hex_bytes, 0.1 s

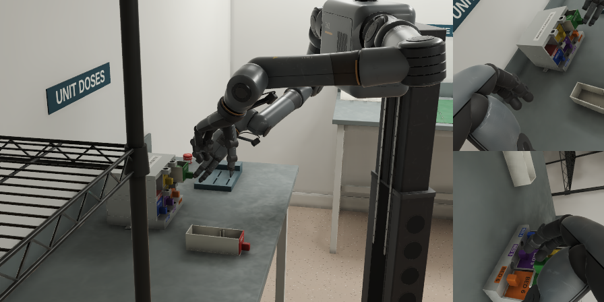R -72 657 1782, -60 79 13, -22 0 -98, 72, tips 17 2 123, 28 90 124, 6 91 125, -13 40 67. L -22 461 1326, 0 100 -1, 73 -1 -68, 72, tips 17 -2 124, 28 -91 125, 6 -91 124, -13 -40 66. Base. Camera 771, 0 31 95, 100 0 0

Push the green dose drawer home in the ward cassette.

7F680180B7F77C58073FC8008008008008008008008008008008008008008008008008008003F4800800800800800800800800800800800800800800800
